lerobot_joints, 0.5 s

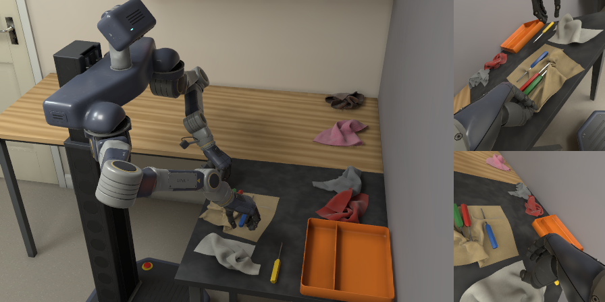R joints 53 100 -115 115 65 -30 42, 441 -129 98, -3 4 -100, 82 58 0, 28, tips 15 26 125, 21 68 126, 4 68 126, -13 68 122, -27 70 110. L joints 88 64 -143 139 3 -58 64, 280 141 27, -2 -8 -100, -96 28 0, 0, tips 16 -52 121, 26 -55 127, 4 -43 123, -13 -47 122, -27 -49 109. Torso joints 535. Base. Camera 761 -1295 1129, -25 81 -54, 96 29 -1
{"right_j1.pos": 53.4, "right_j2.pos": 100.5, "right_j3.pos": -114.6, "right_j4.pos": 114.6, "right_j5.pos": 65.5, "right_j6.pos": -30.0, "right_j7.pos": 42.2, "right_grip.pos": 29, "right_thumb_x.pos": 15.2, "right_thumb_y.pos": 25.6, "right_thumb_z.pos": 124.7, "right_index_x.pos": 21.1, "right_index_y.pos": 68.1, "right_index_z.pos": 125.6, "right_middle_x.pos": 4.1, "right_middle_y.pos": 68.4, "right_middle_z.pos": 125.5, "right_ring_x.pos": -12.9, "right_ring_y.pos": 67.8, "right_ring_z.pos": 121.9, "right_little_x.pos": -27.3, "right_little_y.pos": 70.2, "right_little_z.pos": 109.6, "left_j1.pos": 87.8, "left_j2.pos": 63.8, "left_j3.pos": -142.6, "left_j4.pos": 138.8, "left_j5.pos": 2.6, "left_j6.pos": -58.1, "left_j7.pos": 64.4, "left_grip.pos": 0, "left_thumb_x.pos": 16.4, "left_thumb_y.pos": -52.4, "left_thumb_z.pos": 121.2, "left_index_x.pos": 26.0, "left_index_y.pos": -54.6, "left_index_z.pos": 127.0, "left_middle_x.pos": 4.4, "left_middle_y.pos": -42.9, "left_middle_z.pos": 122.9, "left_ring_x.pos": -12.8, "left_ring_y.pos": -47.0, "left_ring_z.pos": 121.8, "left_little_x.pos": -27.3, "left_little_y.pos": -49.2, "left_little_z.pos": 109.3, "t1.pos": 535.4, "forward.pos": 0.0, "left.pos": 0.0, "turn_left.pos": 0.0}

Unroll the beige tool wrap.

{"right_j1.pos": 53.4, "right_j2.pos": 100.5, "right_j3.pos": -114.6, "right_j4.pos": 114.5, "right_j5.pos": 65.5, "right_j6.pos": -30.0, "right_j7.pos": 42.2, "right_grip.pos": 29, "right_thumb_x.pos": 15.1, "right_thumb_y.pos": 25.7, "right_thumb_z.pos": 124.7, "right_index_x.pos": 21.1, "right_index_y.pos": 67.9, "right_index_z.pos": 125.6, "right_middle_x.pos": 4.1, "right_middle_y.pos": 68.4, "right_middle_z.pos": 125.5, "right_ring_x.pos": -12.9, "right_ring_y.pos": 68.0, "right_ring_z.pos": 121.9, "right_little_x.pos": -27.3, "right_little_y.pos": 70.3, "right_little_z.pos": 109.6, "left_j1.pos": 88.1, "left_j2.pos": 63.7, "left_j3.pos": -143.2, "left_j4.pos": 138.4, "left_j5.pos": 2.0, "left_j6.pos": -57.7, "left_j7.pos": 64.5, "left_grip.pos": 29, "left_thumb_x.pos": 14.6, "left_thumb_y.pos": -23.8, "left_thumb_z.pos": 124.9, "left_index_x.pos": 20.5, "left_index_y.pos": -66.5, "left_index_z.pos": 125.6, "left_middle_x.pos": 4.4, "left_middle_y.pos": -67.6, "left_middle_z.pos": 125.6, "left_ring_x.pos": -12.8, "left_ring_y.pos": -65.3, "left_ring_z.pos": 121.7, "left_little_x.pos": -27.1, "left_little_y.pos": -68.3, "left_little_z.pos": 109.4, "t1.pos": 535.4, "forward.pos": 0.0, "left.pos": 0.0, "turn_left.pos": 0.0}
